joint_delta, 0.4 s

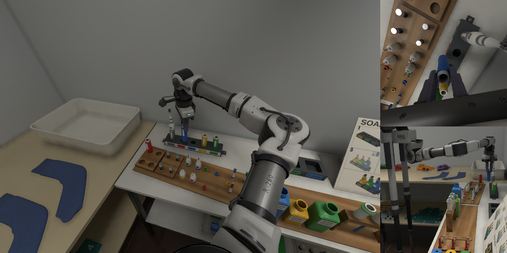R joints 30 99 -87 89 -82 93 -62, 781 144 963, 1 0 -100, 86 51 1, 25. Torso joints 627. Base. Camera 253 16 1427, 75 15 -65, 19 -98 0

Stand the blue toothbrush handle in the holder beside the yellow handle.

R510481480443476485424475 B500500500
